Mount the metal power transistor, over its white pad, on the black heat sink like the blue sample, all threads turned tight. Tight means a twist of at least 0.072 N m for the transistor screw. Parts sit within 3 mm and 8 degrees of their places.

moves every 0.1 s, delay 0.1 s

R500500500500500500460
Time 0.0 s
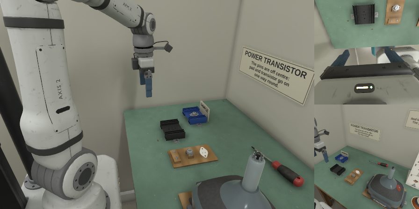C528 R487576422500600501525501403110e449487342

R504500497500503501460
R510500493499509502460
R520500486499518504460
R531499479499527506460
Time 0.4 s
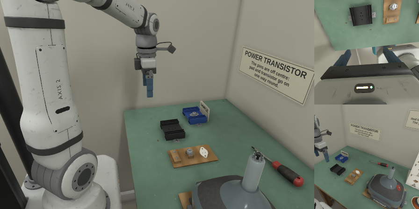C528 R490576420497600500516501401095e449487342

R539500475500533507460
R542501473501536508460
R543509473502538508467
R544520474504538507500
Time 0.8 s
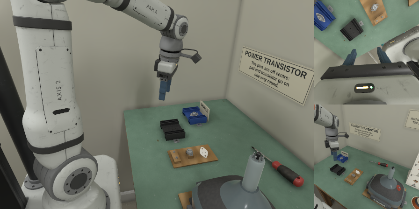C528 R507576410486599505466500406059e453487343

R545535475505537507500
R545547474506537506500
R545553475506537505500
R543555477507535504500
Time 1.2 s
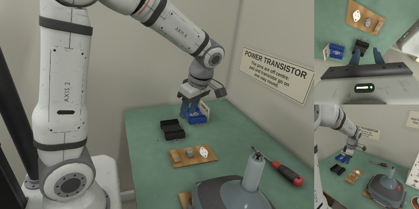C528 R527592398483596522420500439040e464489346

R536555481506529502500
R525553487504520501500
R513544493502510500500
R505531498500504499500
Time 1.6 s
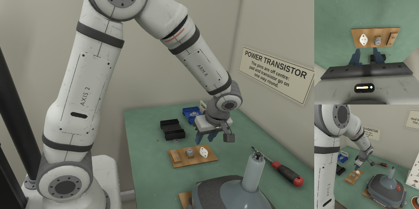C528 R541615391489593535404499473040e482495347

R500516500
R499506500
R500501500
hold
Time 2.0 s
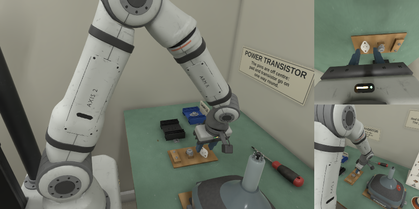C528 R541622391491593535403500475040e488498349

hold
hold
R501503501
R501507502500501500500
R502511503500502500500
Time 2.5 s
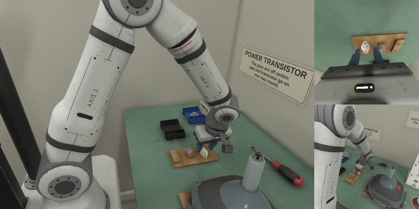C528 R542622391491593534403500475040e488498349

R501512503500502500500
R501510503
R500505502
R500502501
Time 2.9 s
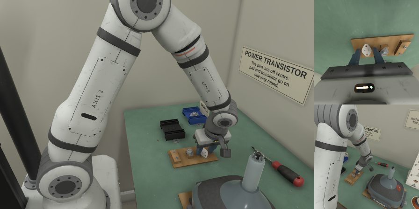C528 R542627392492594534403500477040e491500351

hold
hold
R500500500500500500497
hold
hold
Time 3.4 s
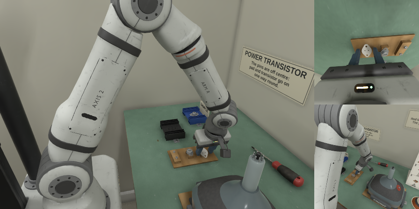C528 R542627393492593535403500477039e492500351

R500499500500500500497
hold
R500500500500500500497
hold
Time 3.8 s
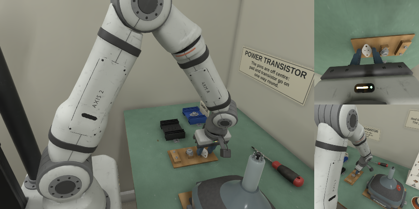C528 R542627393492593535403500477034e492500351

R499500500500500500497
hold
hold
hold
